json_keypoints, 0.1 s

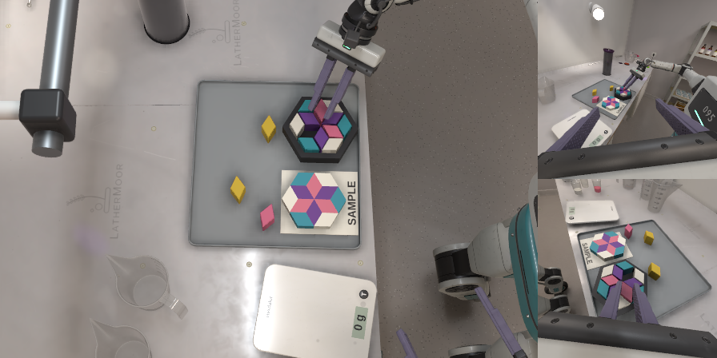R 474 -370 969, 37 52 -77, 81 -59 0, 25. L 345 96 1184, 23 -91 -36, -88 -35 33, 128. Camera 635 259 2414, -3 -32 -95, -100 8 0
{"right": {"points": [429.4, -432.3, 1061.4, 455.9, -357.0, 969.0, 492.6, -383.5, 969.0]}, "left": {"points": [317.6, 204.7, 1227.3, 280.5, 69.9, 1208.8, 410.1, 122.2, 1160.1]}}

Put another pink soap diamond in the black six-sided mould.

{"right": {"points": [430.0, -432.0, 1056.4, 452.4, -353.8, 964.0, 497.3, -386.2, 964.0]}, "left": {"points": [317.5, 204.7, 1227.3, 280.4, 69.9, 1208.9, 410.0, 122.2, 1160.1]}}
